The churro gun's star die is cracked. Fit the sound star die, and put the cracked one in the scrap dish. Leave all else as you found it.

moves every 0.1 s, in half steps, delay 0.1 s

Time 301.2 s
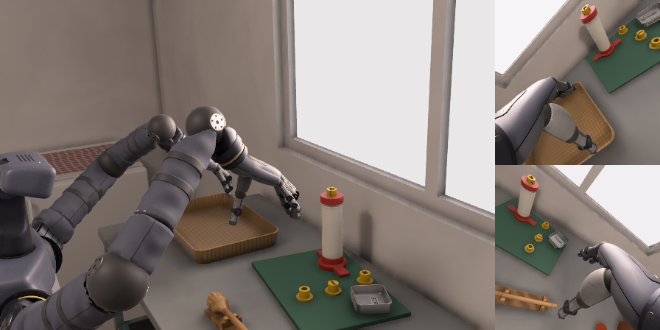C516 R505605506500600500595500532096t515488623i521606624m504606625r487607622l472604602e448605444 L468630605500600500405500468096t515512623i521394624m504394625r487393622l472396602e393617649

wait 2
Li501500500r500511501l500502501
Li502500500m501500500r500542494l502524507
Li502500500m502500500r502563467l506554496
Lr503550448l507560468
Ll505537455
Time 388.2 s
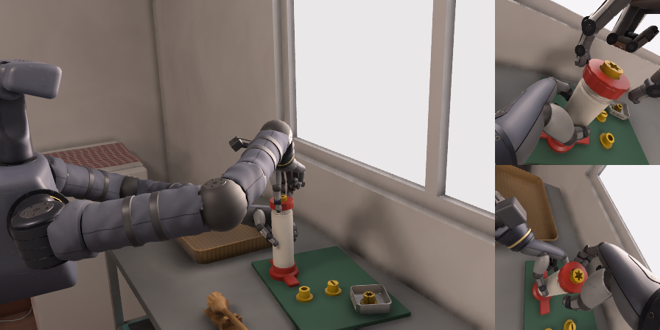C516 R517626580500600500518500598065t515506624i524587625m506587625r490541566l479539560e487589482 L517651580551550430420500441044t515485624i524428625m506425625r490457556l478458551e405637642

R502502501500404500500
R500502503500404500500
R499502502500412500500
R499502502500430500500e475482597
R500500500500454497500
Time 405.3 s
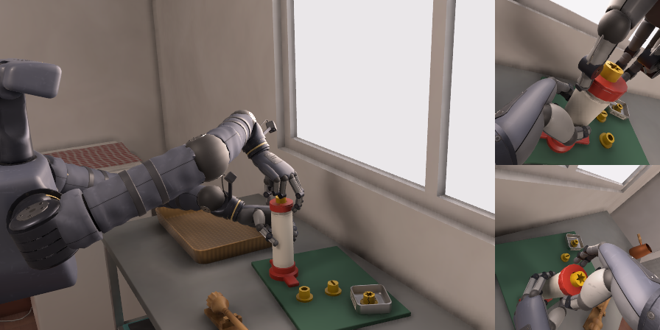C516 R517627580500600500586500449066t515505625i524586626m506587626r490541560l479540554e478577516 L517651580551550430419500441044t515485624i524428625m506425625r490457556l478458551e405637642

R500502503502404501500r500500502l500500502
R500502503500404503500r500500502
R502500501500404500500r500500502l501500502
R502500501500404500500r500500502
R500502500502404501500r500500502l500500502
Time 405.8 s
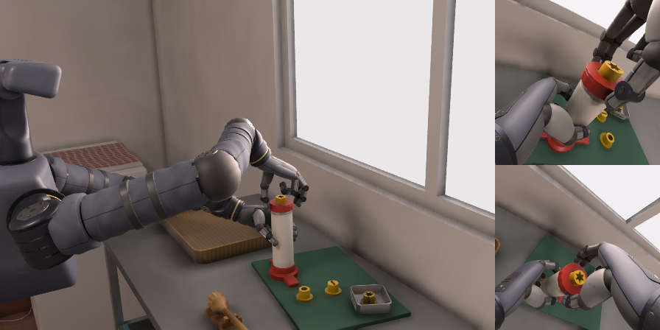C516 R517627580500600499589500545066t515506625i524587626m506587626r490541564l479539558e485581489 L517651580551550430419500441044t516485624i524428625m506425625r490457556l478458551e405637642

R502502501502406501500e507532451
R502502501502408501500r500499501l500500501
R502502501502410501500r500499501
R502502501500412500500
R502502501500412500500
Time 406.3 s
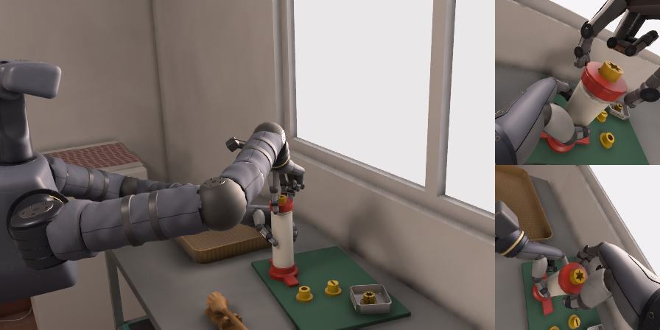C516 R516627580500600500531500595066t515506625i524587626m506587626r490540566l478539559e487589481 L517651580551550430419500441044t516485624i524428625m506425625r490457556l478458551e405637642

R500502503500408500500
R502502501500406500500
R502502501500404500500e489504596
R499502502500414500500
R499500502498432499500
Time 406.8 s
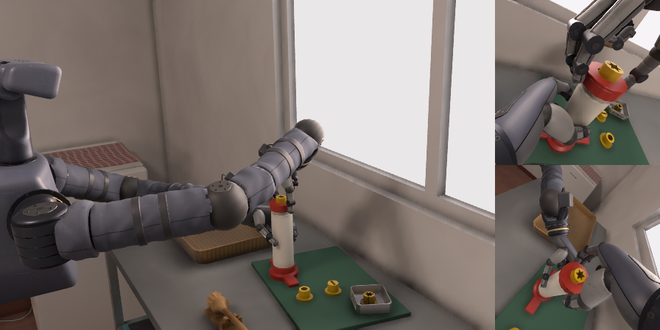C516 R516627580499600500448499585066t515506625i524587626m506587626r490540566l478539559e487596498 L517651580551550430419500441044t516485624i524428625m506425625r490457556l478458551e405637642

R500500500498458499500e478480563
hold
hold
R504502498500500500500
hold
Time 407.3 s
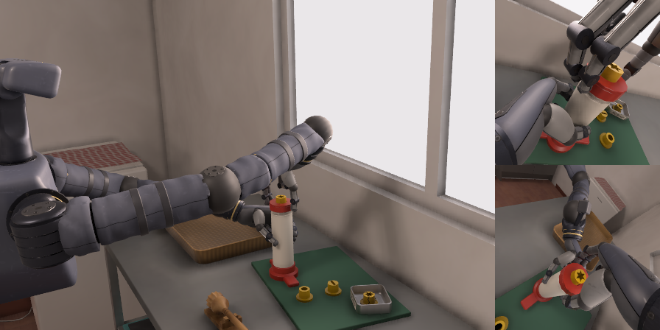C516 R516627580500600500428500569066t515506625i524587626m506587626r490540566l478539559e483593512 L517651580551550430419500441044t516485624i524428625m506425625r490457556l478458551e405637642

hold
Rm500499500
R500502500t500504500i500495500m500495500
R500502500500504500500
Rt500504500i500495500m500495500
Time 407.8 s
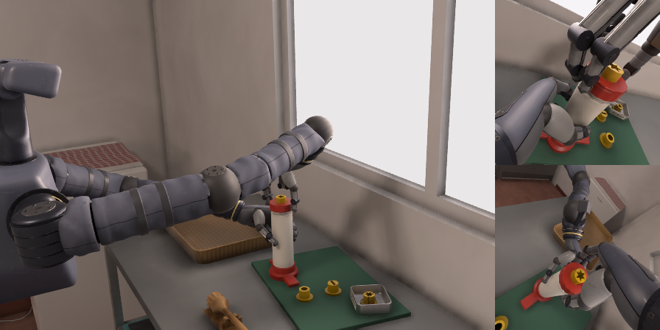C516 R516627580500600500428500570059t515509625i524583626m506583626r490540566l478539559e483593511 L517651580551550430419500441044t516485624i524428625m506425625r490457556l478458551e405637642

R503502500500504500500t500504500i500495500m500495500
R503502500500506500500i499500500m500499500
R503502500500510500500t500502500i500499500m500498500
R503502500500516500500t501509499i499495499m500494498r500500498l501500499
R503500500500526500500t501517498i499490499m499490498r500500497l501500497
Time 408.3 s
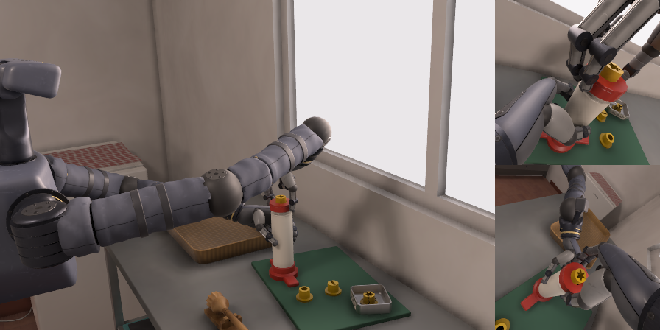C516 R516628580500600500434500575055t515512625i524582625m507582626r490540566l479539559e484594507 L517651580551550430419500441044t515485624i524428625m506425625r490457556l478458551e405637642

R503500500500554500500t501519498i499489499m499489498r500500497
R503500500500580500500t501520497i499488499m500488498r500500497l501500497e516496401
R501500498500592500500r500500497
R501500498500596500500t501520497r500500497l500500498e499466421
R503502500500594500500t502520497r500500497l500500498
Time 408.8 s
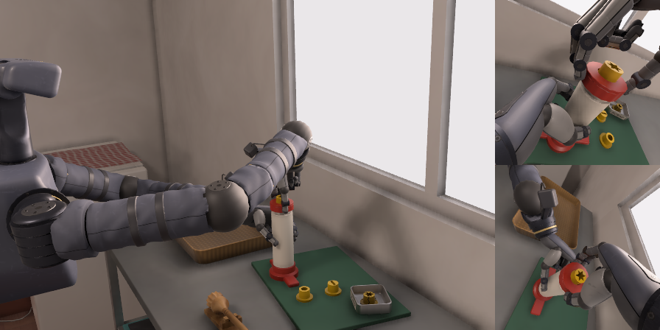C516 R516628580500600499499501600053t515513624i524580625m507581625r490540561l479539555e487591486 L517651580551550430419500441044t516485624i524428625m506425625r490457556l478458551e405637642

R503500500501590498500
R503500500501588498500r500501497l500501498e489446485
R503502500502588501500
R503502500502588501500
R503500500500596500500r499501499l500501499e485454548
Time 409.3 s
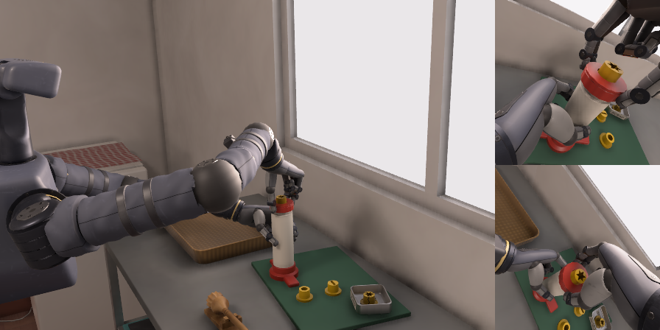C516 R516628580500600500568500574053t516512624i524580625m507580625r490541557l479540552e485580482 L517651580551550430419500441044t516485624i524428625m506425625r490457556l478458551e405637642

R503500500499602502500
R503502500500606500500e481468584
R503502500500606500500t500521497r500502499l500501499
R503500500500606500500
R501502498499606502500e470502603
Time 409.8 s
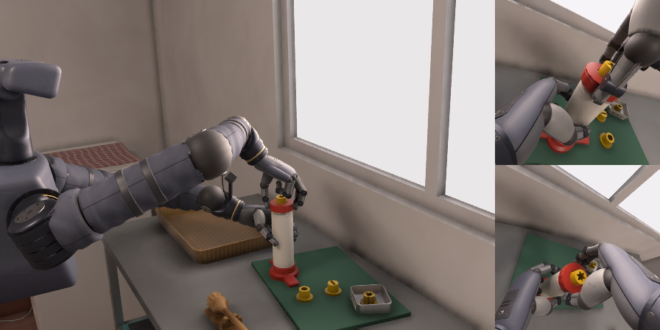C516 R517628580500600501597500476053t515511624i524579625m507579625r490543556l478542551e479572506 L517651580551550430419500441044t516485624i524428625m506425625r490457556l478458551e405637642

R501502498499604502500e465506604
R501500498498600499500
R501500498500584500500e477544580
R501500498500560500500
R500500497499532502500e490530531
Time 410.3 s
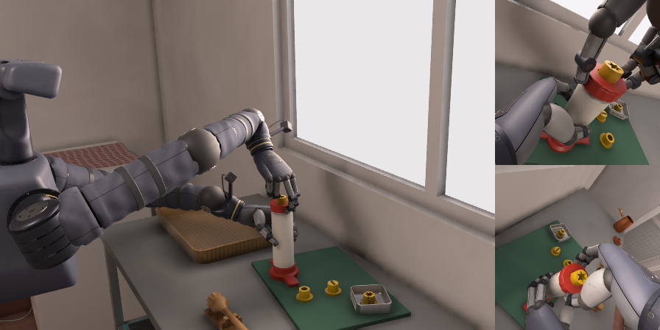C516 R517628580500600500549500413053t514511624i524579625m507579625r490543556l478542551e472579529 L517651580551550430419500441044t516485624i524428625m506425625r490457556l478458551e405637642

hold
R501500498
hold
Rt502517498i499493499m500493498
R501500498500498500500t501506500i500498500m500498500
R503500500500494500500t500499500i500501500m500501500
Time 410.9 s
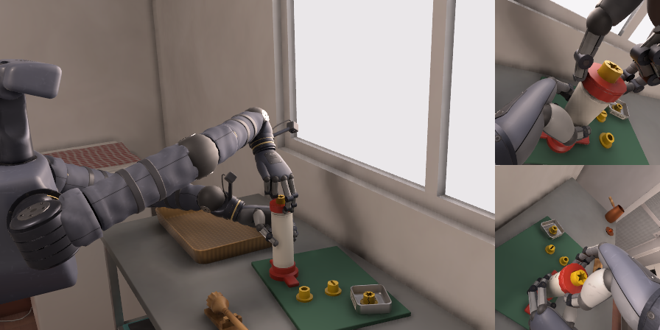C516 R516628580500600500545500411054t514510624i524579625m507579625r490543556l478542551e471581530 L517651580551550430419500441044t516485624i524428625m506425625r490457556l478458551e405637642

R503500500502492501500t500498500i500502500m500502500
R503500500502486501500t500498500i500504500m500504500
R503500500500460500500t500497500i500505500m500505500
R502500501500432500500t500497500i500506500m500506500r500498504l500498503
R500500500500416500500r500499503l501497505
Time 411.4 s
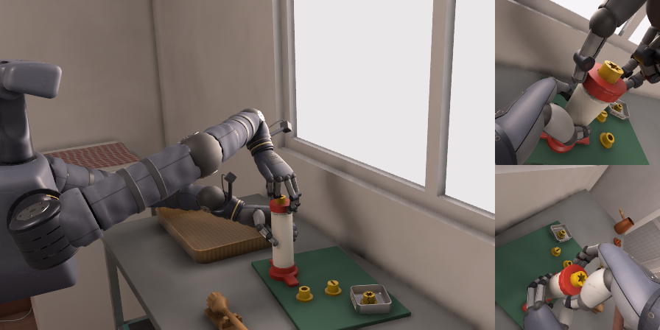C516 R517628580500600500564500423063t515506624i524584626m507584626r490543556l478542551e474579525 L517651580551550430419500441044t516485624i524428625m506425625r490457556l478458551e405637642

R500500500500408500500t500501500r500498507l500499503
R502500501502404501500l501499505
R500502503502404501500r500500504
R500502500500404500500r500500502l501499504
R500502500500404500500r500500502
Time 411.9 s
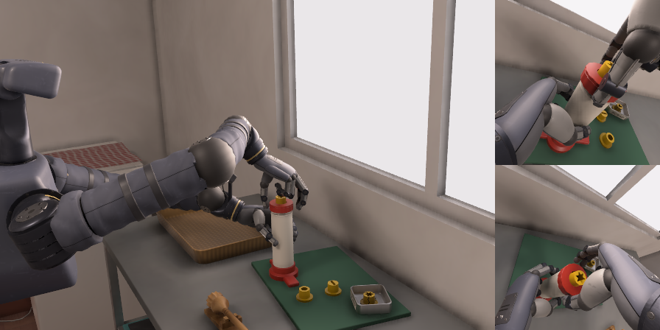C516 R517628580500600500599500510066t515506624i524587626m507587626r490541564l479539559e483576497 L517651580551550430419500441044t516485624i524428625m506425625r490457556l478458551e405637642

R502502501502404501500
R502502501502404501500
R502502501502408501500e509534452
R502502501502412501500
R502500501500412500500
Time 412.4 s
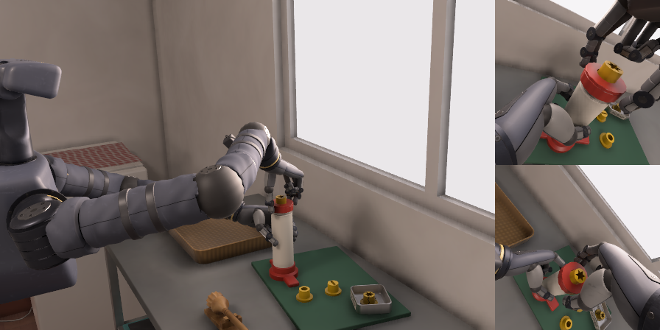C516 R516628580500600500562500579066t515506624i524587626m507587626r490541566l479539560e486583483 L517651580551550430419500441044t516485624i524428625m506425625r490457556l478458551e405637642

R502502501500412500500
R502502501500412500500
R502502501500410500500
R502502501500406500500
R499502502500404500500e494506594
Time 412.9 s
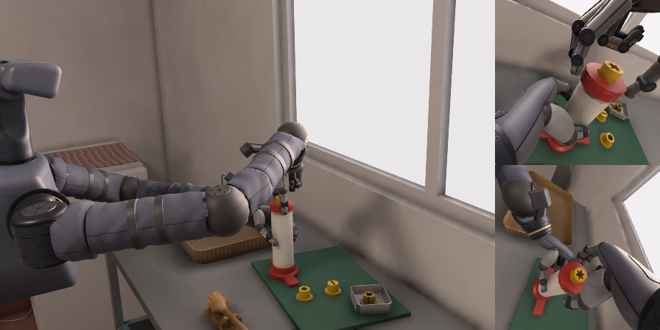C516 R517628580500600500474500596066t515506624i524587626m507587626r490541566l479539560e487596491 L517651580551550430419500441044t516485624i524428625m506425625r490457556l478458551e405637642

R499502502500412500500
R502500501498430499500
R502502501498456499500
R501500498500480500500
R503500497
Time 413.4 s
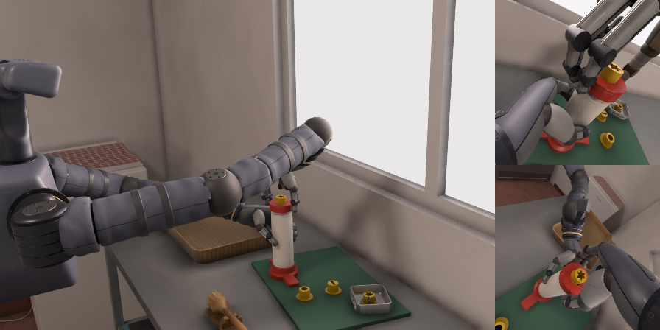C516 R516628580499600500427499569066t515506624i524587626m507587626r490541566l479539560e483594512 L517651580551550430419500441044t516485624i524428625m506425625r490457556l478458551e405637642

hold
hold
R500502503498502499500t500505500i499495500m500495500
R500502503498504499500e501494490 Lt502454484m500523492
R500502500500506500500i500495500m500495500
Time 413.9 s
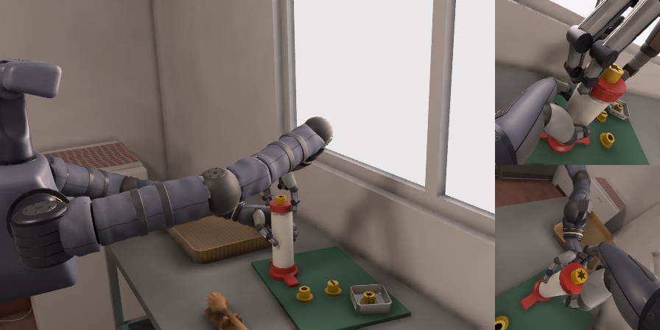C516 R516628580500600500428500569059t515510625i524583626m507584626r490541566l479539560e483593511 L517651580551550430419500441044t516485624i524428625m507425625r490457556l478458551e405637642

Rt500504500i500495500m500495500
R501500498500506500500m500498500
R503500500500508500500t501507500m500496499
R501500498500516500500t502525496i499489498m499488497r500500498l500501498
R501500498500528500500t504541489i498480496m499479494r500500497l501500497
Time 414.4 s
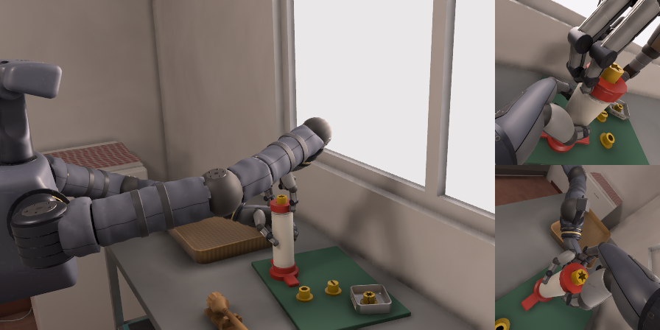C516 R516628580500600500434500575054t514512625i524581625m506581625r490541565l479539559e484594507 L517651580551550430419499441044t516485624i525428625m508425625r490457556l478458551e405637642

R503500500500554500500t505545485i498476495m499477493l501500497
R503500500500578500500t505546484i498474494m500474492r500500497l501500497e513496404
R501500498501590498500r500500497
R503500500501594498500l500500498
R503500500502590501500r500500497l500500498
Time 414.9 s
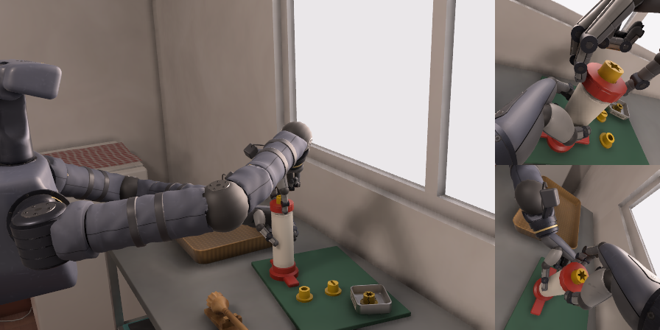C516 R516628580500600500490501599051t515514624i525580625m507581625r490540561l479539555e487593489 L517651580551550430419499441044t516485624i525428625m508425625r490457556l478458551e405637642

R503500500502586501500e493456468 Lt503454484
R503500500500586500500r500501497l500501498
R503500500500586500500
R503500500500570500500
R503500500501548498500t505546484i496474494r499501499l500501499e493470518
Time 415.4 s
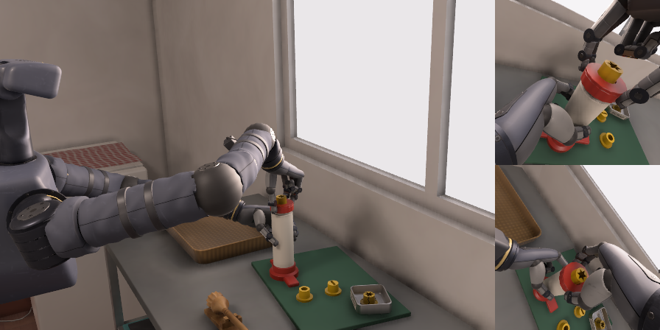C516 R516628580500600500568500574051t515514624i526580625m507581625r490541557l479540552e485581483 L517651580551550430419499441044t516485624i525428625m508425625r490457556l478458551e405637642

R504500498500536500500
R504500498500532500500
R504500498500530500500r500501499l500501499
R501500498500530500500
R501500498500530500500
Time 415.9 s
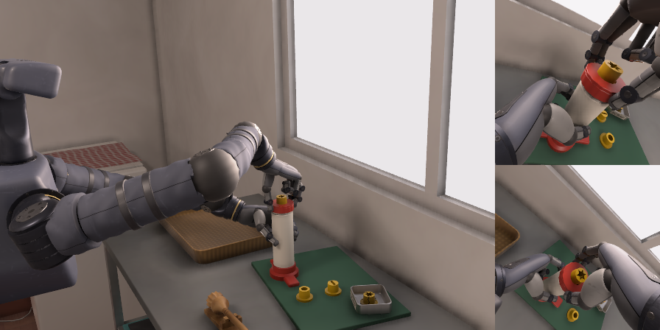C516 R516628580500600500587500550051t516513625i525579625m507580625r490542556l478542551e484576487 L517651580551550430419500441044t516485624i525428625m508425625r490457556l478458551e405637642

R504500498500530500500
R504500498500530500500
R503500497500530500500e494486526 Lt504454484
R501500498500530500500
R501500498500530500500
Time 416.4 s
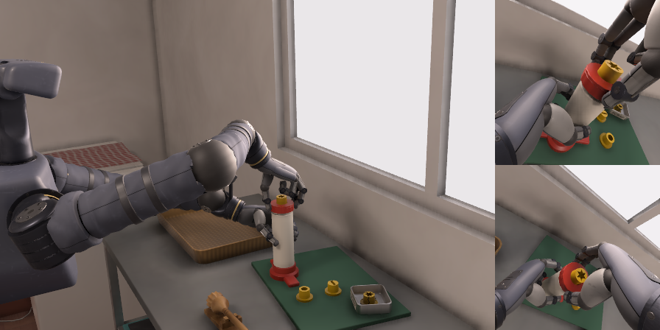C516 R516628580500600501596500527052t516513625i525579625m507580625r490542556l478542551e483574492 L517651580551550430419500441044t516485624i525428625m508425625r490457556l478458551e405637642

R501500498498530499500
R503500497498532499500
R503500497500532500500
R503500497499530502500
R503500497499530502500
